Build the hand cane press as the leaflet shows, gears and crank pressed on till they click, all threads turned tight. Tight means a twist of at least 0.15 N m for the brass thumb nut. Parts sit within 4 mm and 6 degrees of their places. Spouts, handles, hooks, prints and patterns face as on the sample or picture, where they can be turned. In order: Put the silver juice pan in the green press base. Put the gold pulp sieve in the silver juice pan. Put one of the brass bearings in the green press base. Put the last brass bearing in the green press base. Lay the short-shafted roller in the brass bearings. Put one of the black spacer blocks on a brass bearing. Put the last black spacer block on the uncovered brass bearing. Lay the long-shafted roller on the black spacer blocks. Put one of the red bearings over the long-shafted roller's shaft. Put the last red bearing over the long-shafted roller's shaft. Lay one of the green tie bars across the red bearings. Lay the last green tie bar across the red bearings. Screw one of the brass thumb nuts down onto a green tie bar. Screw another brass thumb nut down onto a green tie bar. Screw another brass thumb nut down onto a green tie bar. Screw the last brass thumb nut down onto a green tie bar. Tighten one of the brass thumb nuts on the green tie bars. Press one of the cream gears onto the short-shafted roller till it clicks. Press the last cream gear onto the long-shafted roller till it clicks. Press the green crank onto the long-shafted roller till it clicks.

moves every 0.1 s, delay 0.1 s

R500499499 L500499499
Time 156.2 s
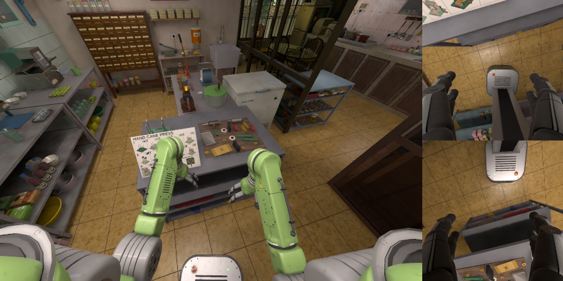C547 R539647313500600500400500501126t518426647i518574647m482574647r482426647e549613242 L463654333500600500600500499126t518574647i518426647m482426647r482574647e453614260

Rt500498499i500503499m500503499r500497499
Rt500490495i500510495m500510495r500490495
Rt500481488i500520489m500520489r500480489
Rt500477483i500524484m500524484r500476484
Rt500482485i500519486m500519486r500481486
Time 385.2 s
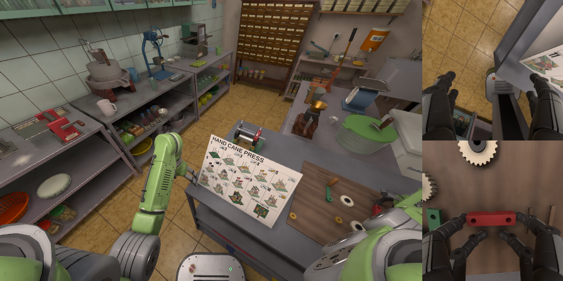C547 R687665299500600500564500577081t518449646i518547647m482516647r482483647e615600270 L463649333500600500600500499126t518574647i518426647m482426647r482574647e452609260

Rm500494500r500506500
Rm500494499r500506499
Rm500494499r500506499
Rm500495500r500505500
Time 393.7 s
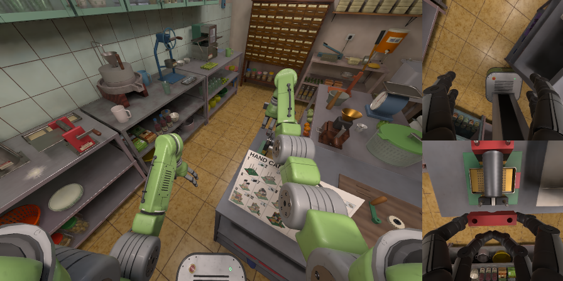C547 R575621395500600501447500415074t519455646i518544646m482504646r482495646e562582322 L463650332500600500600500499126t518574647i518426647m482426647r482574647e452610259

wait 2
R501499496
R504500494
R506502492499501500500
R507503491e503501496 Le500501502
R505503494e502500496
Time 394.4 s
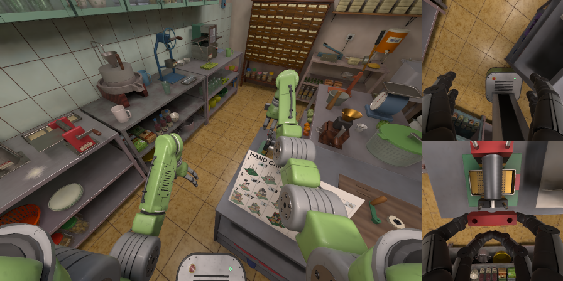C547 R576621394500600500447500415074t519455646i518544646m482504646r482495646e563583321 L463650332500600500600500499126t518574647i518426647m482426647r482574647e453610259

R502503496
R500504498
R499504498
R499503498
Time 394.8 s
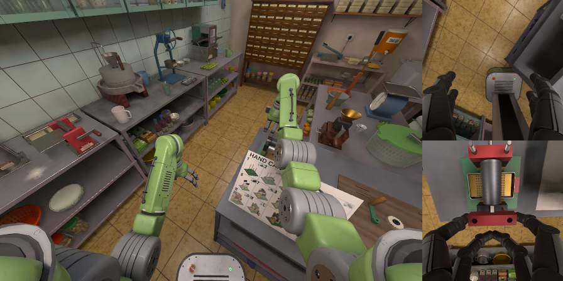C547 R578624392500600500446499416074t519455646i518544646m482504646r482495646e564585320 L463651332500600500600500499126t518574647i518426647m482426647r482574647e452611259

R499502498
R499501498
R499501498
hold
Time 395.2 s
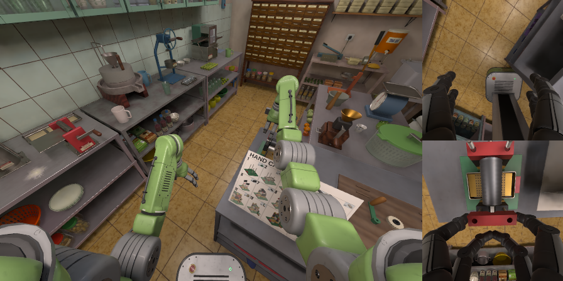C547 R578627392500600500446499416074t519455646i518544646m482504646r482495646e564586319 L463651332500600500600500499126t518574647i518426647m482426647r482574647e452611259

hold
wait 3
R500498497
hold
hold
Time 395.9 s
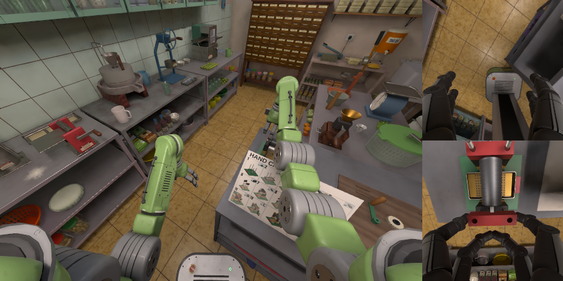C547 R578627392499600500446499416074t519455646i518544646m482504646r482495646e564587319 L463651332500600500600500499126t518574647i518426647m482426647r482574647e453611259

hold
R499501498
R499506498
R499512498
R500515498
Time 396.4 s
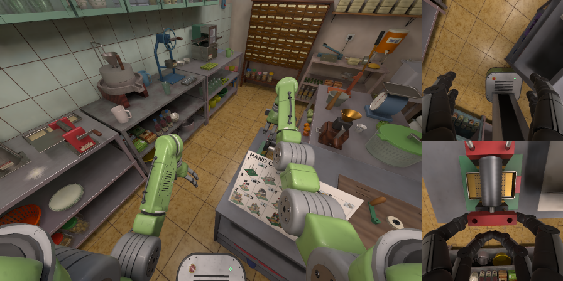C547 R578628392500600500446500416074t519455646i518544646m482504646r482495646e564588319 L463651332500600500600500499126t518574647i518426647m482426647r482574647e453611259

R500515498
R500515498
R500510497
R500506497
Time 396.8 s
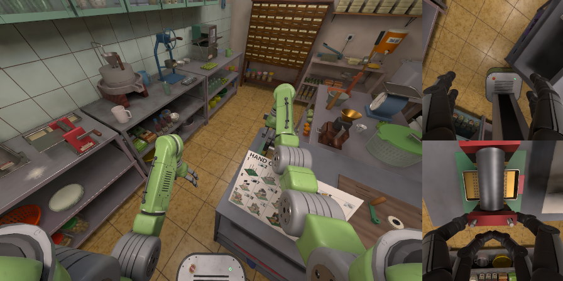C547 R578635392500600499446499416074t519455646i518545646m482504646r482495646e564592318 L463651332500600500600500499126t518574647i518426647m482426647r482574647e453611259

hold
hold
hold
Rt500520497i500470495m500475485r500525486
Rt500499500i500500501m500499500r500501500
